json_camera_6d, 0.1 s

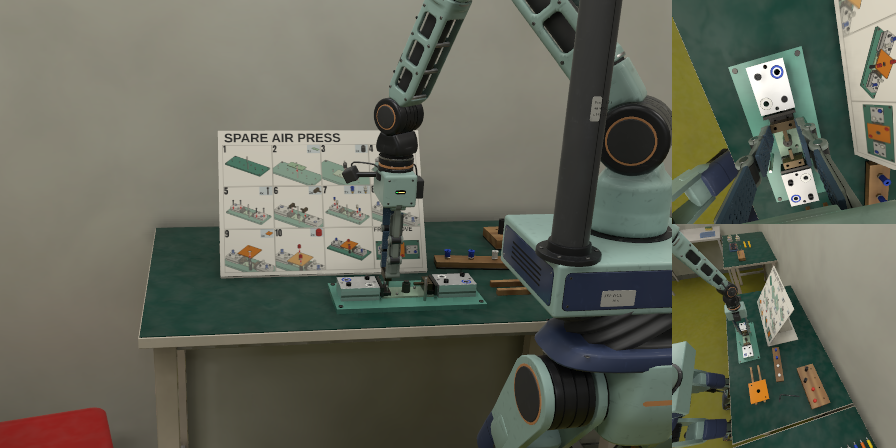R 102 71 1562, -3 94 34, -15 -34 93, 35. Base. Camera 649, 3 -94 -33
{"arm": {"position": [0.102, 0.071, 1.562], "rotation": [-0.988, 0.021, -0.154, -0.152, -0.340, 0.928], "gripper": 0.035}, "base": [0.000, 0.000, 0.000]}

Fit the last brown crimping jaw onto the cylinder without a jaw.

{"arm": {"position": [0.100, 0.075, 1.561], "rotation": [-0.988, 0.015, -0.156, -0.152, -0.330, 0.932], "gripper": 0.001}, "base": [0.000, 0.000, 0.000]}
